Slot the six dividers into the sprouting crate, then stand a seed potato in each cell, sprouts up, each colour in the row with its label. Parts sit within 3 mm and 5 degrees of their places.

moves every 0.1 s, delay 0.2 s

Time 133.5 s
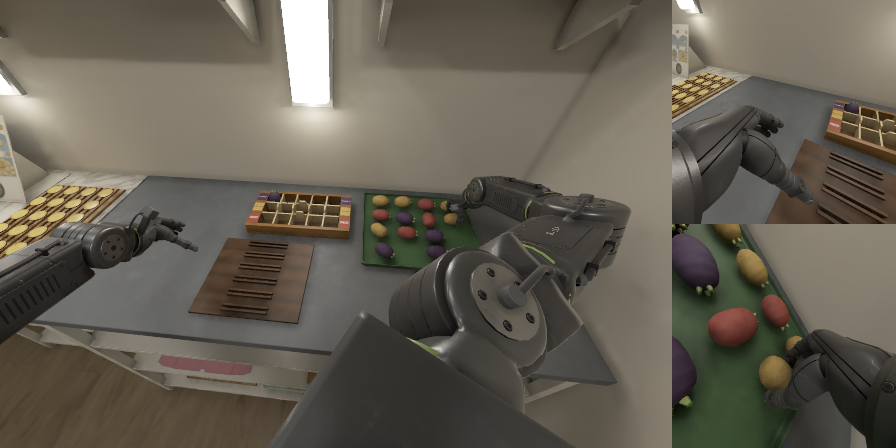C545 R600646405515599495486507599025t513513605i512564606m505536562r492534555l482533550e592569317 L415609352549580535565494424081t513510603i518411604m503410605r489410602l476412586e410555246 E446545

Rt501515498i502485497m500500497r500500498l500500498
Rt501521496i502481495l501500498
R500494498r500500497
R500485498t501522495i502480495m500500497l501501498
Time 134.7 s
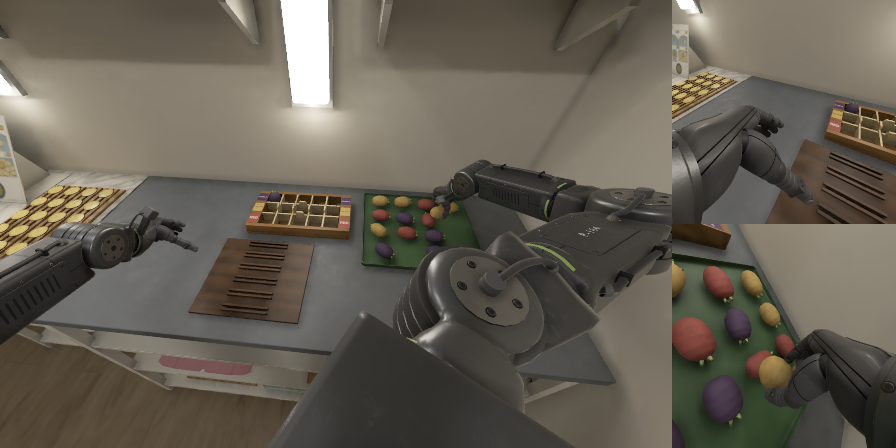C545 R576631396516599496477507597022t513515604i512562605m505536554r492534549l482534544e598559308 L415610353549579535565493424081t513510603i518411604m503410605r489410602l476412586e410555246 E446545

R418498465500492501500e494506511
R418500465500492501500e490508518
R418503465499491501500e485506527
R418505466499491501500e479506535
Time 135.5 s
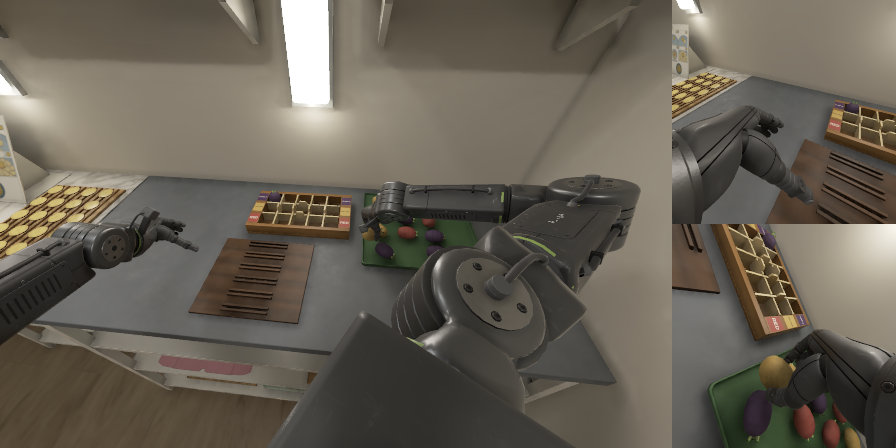C545 R521633374516599500459507591022t513515604i512562605m505537553r492535547l482534543e589561324 L415609353549580535565494424081t513510603i518411604m503410605r489410602l476412586e410555246 E446545

R455533479500495501500
R474533486t500520495r500501499l500501499
R489524492
hold
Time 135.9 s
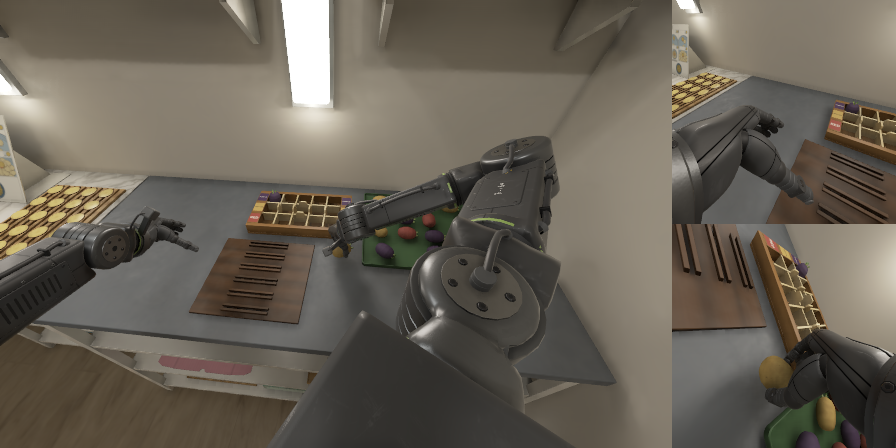C545 R504644367516599501453507588022t513515604i512562605m505537553r492535547l482535543e573557340 L415610352549580535565493424081t513510603i518411604m503410605r489410602l476412586e411555246 E446545

hold
hold
hold
hold
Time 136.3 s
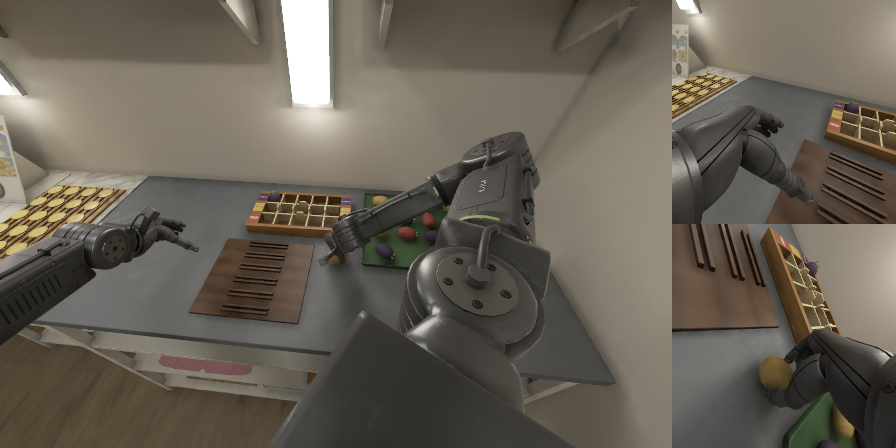C545 R503646366516599501452507588022t512515604i512562605m505537553r492536547l482535542e570558342 L415610353549580536565494424081t513510603i518411604m503410605r489410602l476412586e411555246 E446545

Rt500510498i502489498
Rt501500500i500499500
Rt500499500i500501500
Rt500499500i500502500
R500499499t500499500i500502500
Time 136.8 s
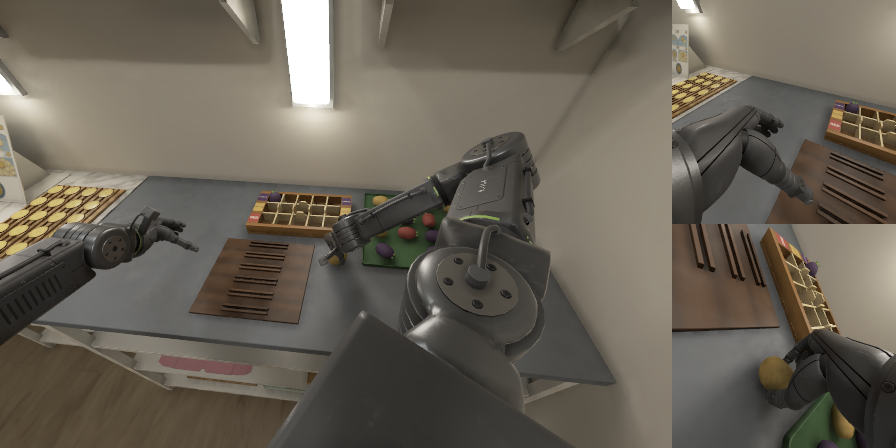C545 R503646366516599501452507588025t513513604i512563605m505537553r492536547l482535542e570558342 L415610353549580535565493424081t513510603i518411604m503410605r489410602l476412586e411555246 E446545

Rt500498500i500502500
Rt500493500i500508500m500499503r500500501l500499503
Rt500494500m500500505r500499505
Ri501505500m500500505r500499504l501498505
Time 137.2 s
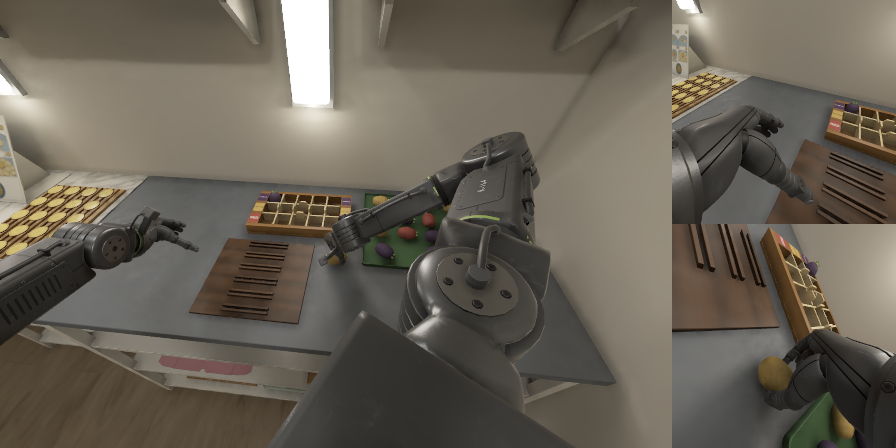C545 R503646366516599501452507588032t512508604i512570606m505537555r492535547l482535544e570558342 L415610353549580535565493424081t513510603i518411604m503410605r489410602l476412586e411555246 E446545

Rt500499500m500500505r500499506l500499502
Rm500500504l500500501
R501499498m500500503r500499504l500500501
R502499499496501506500m500500502r500500502
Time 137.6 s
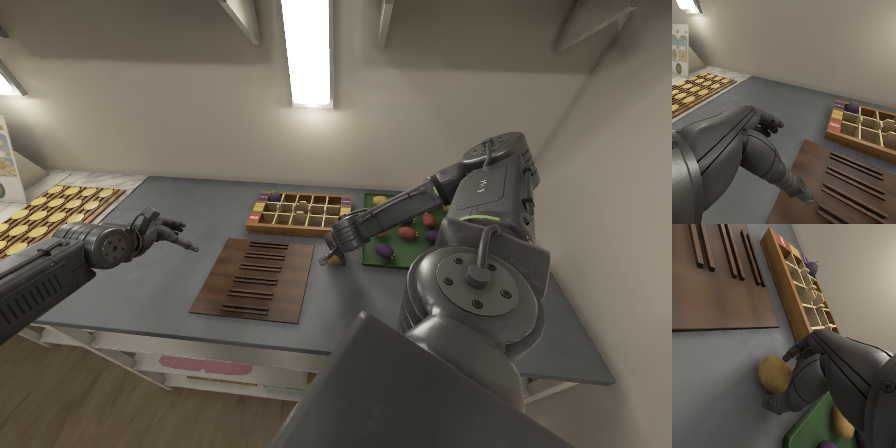C545 R503646366516599501452507588036t512506604i513572606m505537560r492534553l482533547e570558342 L415610353549580535565494424081t513510603i518411604m503410605r489410602l476412586e411555246 E446545

R505500500490502516500
R508501502483504526500l500500501
R510501503479505534500l500500501
R510500504480505534500l501500502
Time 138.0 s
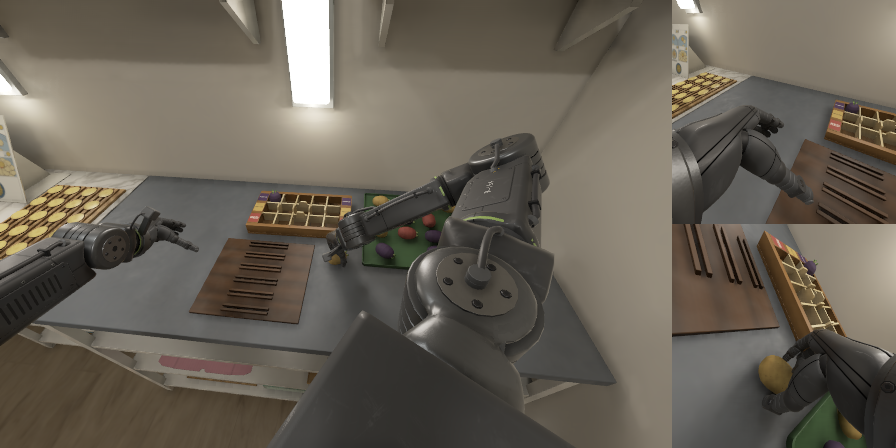C545 R504647366502600491453509588036t512506604i513572606m505537562r492534555l482533548e575557338 L415610353549579535565493424081t513510603i518411604m503410605r489410602l476412586e411555246 E446545

R508499504484505528500
R506499503487504522500l500500501
R505500503489503518500
R505500503491503517500
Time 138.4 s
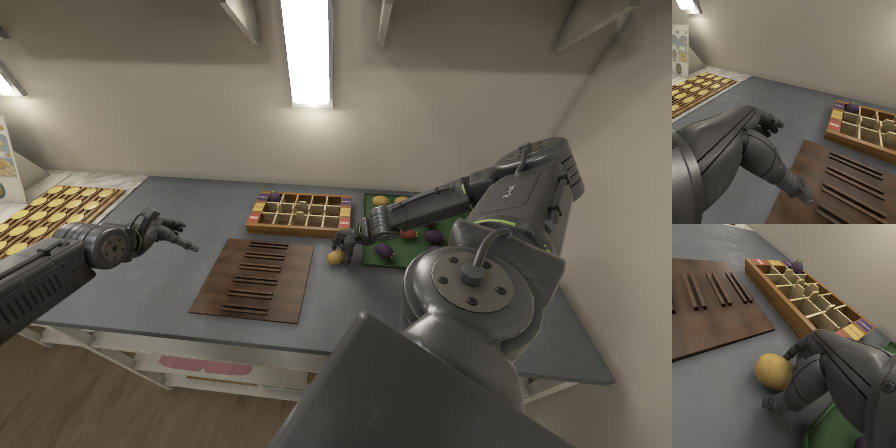C545 R505647367468590472454512588036t512506604i513572606m505537562r492534555l482533550e580556334 L415610353549580536565494424081t513510603i518411604m503410605r489410602l476412586e410555246 E446545

R505501503489504519500
R505503502485505525500
R506503499485503522500
R505502498490502515500
